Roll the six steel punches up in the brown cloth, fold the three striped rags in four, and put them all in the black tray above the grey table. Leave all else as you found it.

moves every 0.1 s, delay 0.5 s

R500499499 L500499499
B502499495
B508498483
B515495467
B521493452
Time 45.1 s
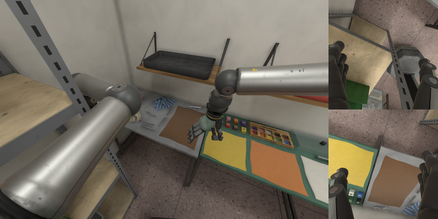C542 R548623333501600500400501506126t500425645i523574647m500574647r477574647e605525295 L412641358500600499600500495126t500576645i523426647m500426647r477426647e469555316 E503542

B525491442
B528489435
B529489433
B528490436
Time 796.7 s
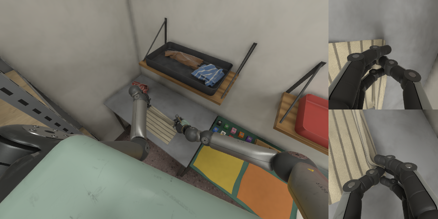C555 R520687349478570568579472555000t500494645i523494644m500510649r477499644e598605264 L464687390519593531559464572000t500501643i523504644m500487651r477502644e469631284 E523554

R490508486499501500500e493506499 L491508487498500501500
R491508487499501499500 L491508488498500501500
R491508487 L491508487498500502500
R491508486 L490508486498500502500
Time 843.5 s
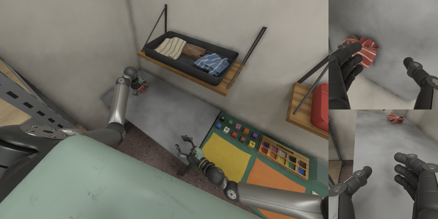C555 R523672310442530576572475565040t500470645i523528647m500528647r477528647e620604236 L450664414501592539464536414075t500547645i523455647m500454647r477454647e440624305 E523554

hold
hold
hold
L501499499
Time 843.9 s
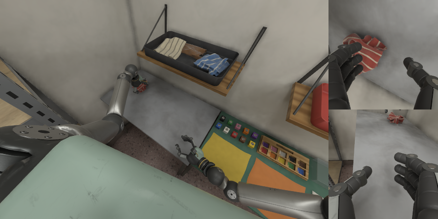C555 R523672310442530576572475565040t500470645i523528647m500528647r477528647e620604236 L449668421501593537464535414075t500547645i523455647m500454647r477454647e439620310 E523554

L501499499
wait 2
L503504500500503502500t500497500i500503500m500503500r500503500
L506509501499506505500t500493500i500507500m500506500r500506500
L507510501499507506500t500490500i500510500m500510500r500510500
L507509502500507505500t500488500i500512500m500511500r500511500
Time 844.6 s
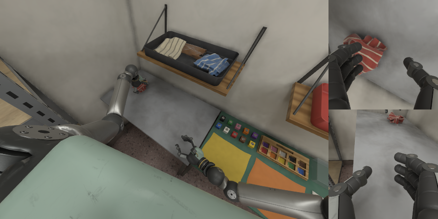C555 R523672310442530576572475565040t500470645i523528647m500528647r477528647e620604236 L449668421501593538464535414075t500547645i523455647m500454647r477454647e439620310 E523554

L507510501500507505500t500489500i500512500m500512500r500512500
L507511501500507505500t500499500i500501500m500501500r500501500
L507510501500507505500t500495499i500503499m500503499r500503499
L507510501500507505500t500498500i500503500m500503500r500503500
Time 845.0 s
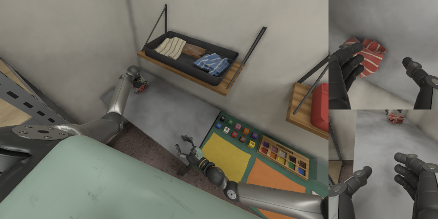C555 R523672310442530576572475565040t500470645i523528647m500528647r477528647e620604236 L452671421498593537455532416065t500542645i523460647m500459647r477459647e438619312 E523554

L507510501500507505500t500495500i500505500m500506500r500506500
L507510501500507505500t500495500i500504500m500505500r500505500
L507510500500507506500t500496499i500502499m500502499r500502499
L507509501500506505500t500499500i500501500m500501500r500501500
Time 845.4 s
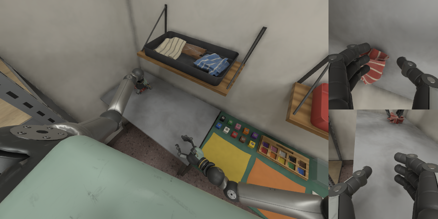C555 R523672310442530576572475565040t500470645i523528647m500528647r477528647e620604236 L455676422495593537444528422050t500535645i523468647m500467647r477467647e438617314 E523554

L504505500500504503500t500498500i500501500m500501500r500501500
Lt500495499i500502500m500503500r500503500
Lt500499500i500501500m500501500r500501500
hold
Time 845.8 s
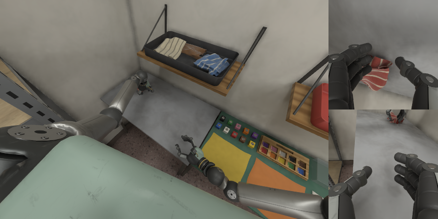C555 R523672310442530576572475565040t500470645i523528647m500528647r477528647e620604236 L458681423491592537434522428040t500530645i523472646m500472647r477472647e438615316 E523554

Li500499500m500499500r500499500
L500499499
L498501500t500503500i500497500m500497500r500497500
L494503502
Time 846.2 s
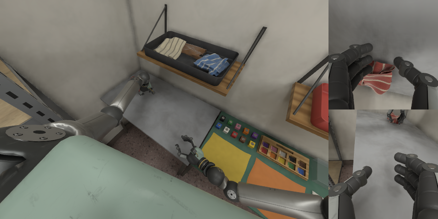C555 R523672310442530576572475565040t500470645i523528647m500528647r477528647e620604236 L459683424490592537431520431035t500527644i523474646m500474647r477474647e439614317 E523554

L491505503m500498500r500498500
L490505503
L490504503
L492502504
L493501504
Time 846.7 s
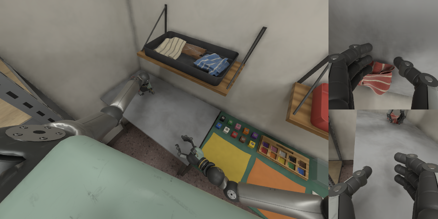C555 R523672310442530576572475565040t500470645i523528647m500528647r477528647e620604236 L458684424490592537431520431040t500529645i523472646m500472647r477472647e438613318 E523554

L494500503
L494500502
L494500503
L494500503t500501501
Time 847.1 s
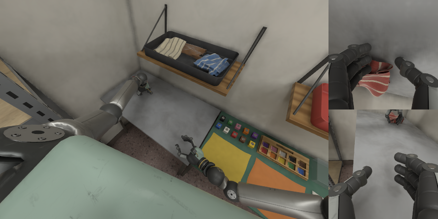C555 R523672310442530576572475565040t500470645i523528647m500528647r477528647e620604236 L453686426490592537431520431042t500530645i523471646m500471647r477471647e438611320 E523554

L494500503
L493500503
L493500503t500502501
L493501503
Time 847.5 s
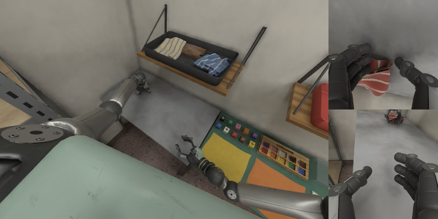C555 R523672310442530576572475565040t500470645i523528647m500528647r477528647e620604236 L451687429490592537431520431041t500530644i523471646m500471647r477471647e438609322 E523554

L493501503t500503501
L494501502
hold
Lt500504501
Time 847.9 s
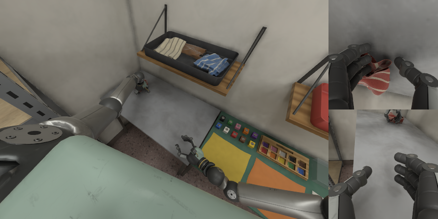C555 R523672310442530576572475565040t500470645i523528647m500528647r477528647e620604236 L448687430489592537431520431041t500529645i523471646m500471647r477471647e439606324 E523554

hold
hold
L498500497t500497500i500503500m500503500r500503500
L497498497t500493500i500506500m500507500r500507500
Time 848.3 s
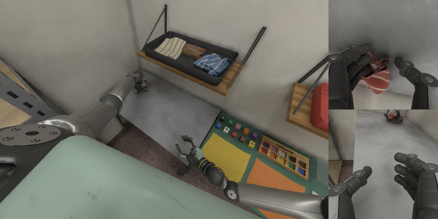C555 R523672310442530576572475565040t500470645i523528647m500528647r477528647e620604236 L446687432489592537431520431041t500529645i523471646m500471647r477471647e439604326 E523554

L496497497t500490500i500510500m500510500r500510500
L497495497t500495500i500510500m500506500r500507500
L498495497t500495500i500505500m500505500r500505500
L499495498t500499500i500501500m500501500r500501500
L499495497t500496499i500500499m500502500r500502500
L498495497t500499500i500501500
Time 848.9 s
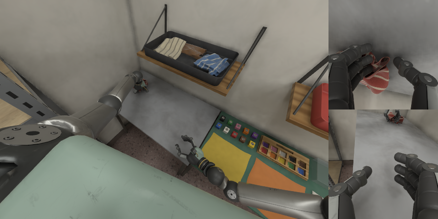C555 R523672310442530576572475565040t500470645i523528647m500528647r477528647e620604236 L446686431489592537431520430031t500525645i523476646m500476647r477476647e438605325 E523554

L497496497t500498500i500501500r500501500
L498495498t500495499i500502500m500502499r500502499
Lt500499500i500500501m500501500r500501500
hold
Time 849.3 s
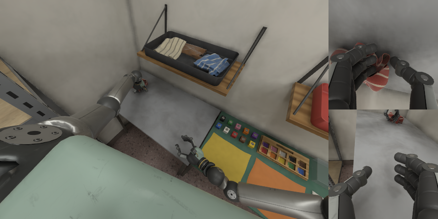C555 R523672310442530576572475565040t500470645i523528647m500528647r477528647e620604236 L445685431489592538431520431023t500521645i523481646m500480647r477480647e436606324 E523554

Lt500497499i500502500m500502500r500502500
Lt500501500i500501500m500499500r500499500
Lm500501500r500501500
L499497499t500502501
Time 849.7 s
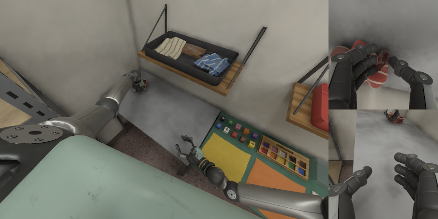C555 R523672310442530576572475565040t500470645i523528647m500528647r477528647e620604236 L444684430490592537431520431018t500518644i523481647m500482646r477482646e435607323 E523554

L498495500
L497494501
L497495501
L496497501
L496498501
L496499501
L496500500
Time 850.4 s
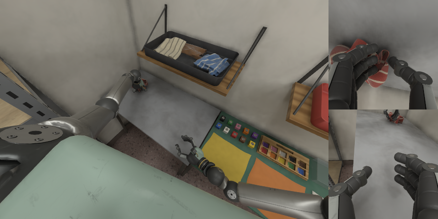C555 R523672310442530576572475565040t500470645i523528647m500528647r477528647e620604236 L443683431490592537431520431018t500519645i523482647m500483646r477483646e435607323 E523554

hold
hold
L500498499
hold
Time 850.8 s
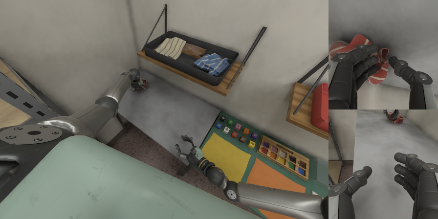C555 R523672310442530576572475565040t500470645i523528647m500528647r477528647e620604236 L442682432490592538431520431018t500519645i523482647m500483646r477483646e435605324 E523554

Lt500498500i500502500m500501500r500501500
L501498499t500495500i500505500m500504500r500504500
L501497500t500495500i500505500
L501497500t500495500i500505500m500505500r500505500
L500497500t500495500i500506500m500505500r500505500
